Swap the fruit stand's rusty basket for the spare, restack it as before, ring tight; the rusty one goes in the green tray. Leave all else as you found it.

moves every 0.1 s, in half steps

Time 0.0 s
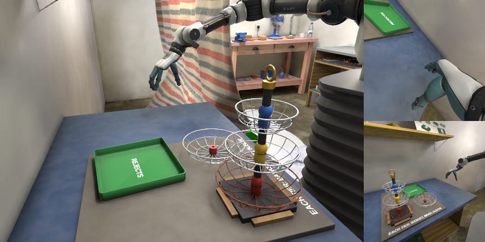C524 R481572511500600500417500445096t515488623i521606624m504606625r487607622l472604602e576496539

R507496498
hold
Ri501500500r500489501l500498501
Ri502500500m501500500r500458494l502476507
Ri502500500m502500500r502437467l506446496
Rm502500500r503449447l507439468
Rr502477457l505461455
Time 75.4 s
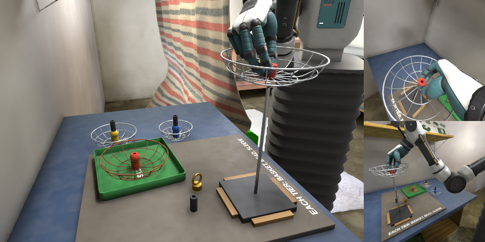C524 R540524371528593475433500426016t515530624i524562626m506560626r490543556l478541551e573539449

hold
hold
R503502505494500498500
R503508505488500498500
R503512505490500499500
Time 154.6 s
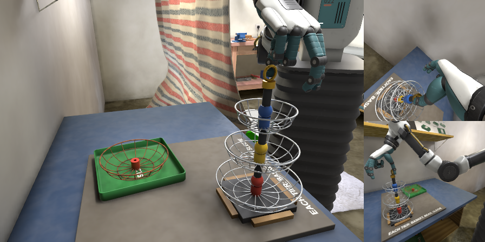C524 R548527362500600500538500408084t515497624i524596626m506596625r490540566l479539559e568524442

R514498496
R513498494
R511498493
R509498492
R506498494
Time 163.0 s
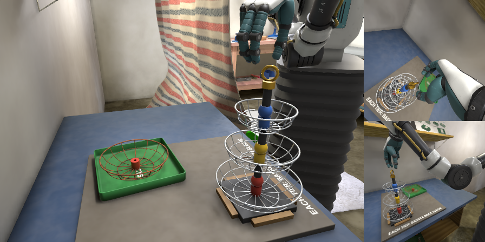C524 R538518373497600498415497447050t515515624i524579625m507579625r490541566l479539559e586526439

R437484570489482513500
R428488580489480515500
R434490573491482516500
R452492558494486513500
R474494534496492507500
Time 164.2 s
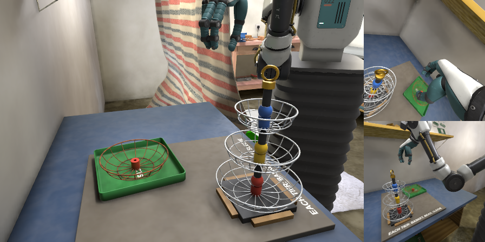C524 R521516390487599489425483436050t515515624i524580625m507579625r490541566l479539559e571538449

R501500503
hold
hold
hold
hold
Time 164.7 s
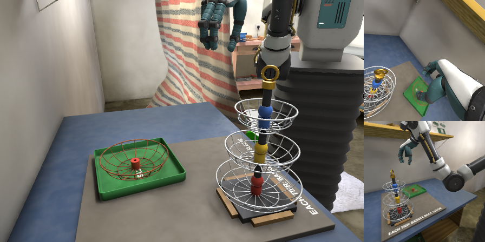C524 R521516390487599489425483436050t515515624i524580625m507579625r490541566l479539559e570538449

hold
hold
hold
hold
hold
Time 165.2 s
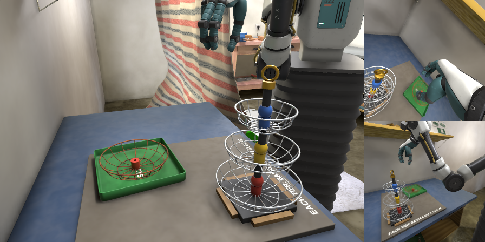C524 R521516390487599489425483436050t515515624i524579625m507579625r490541566l479539559e570538449

done
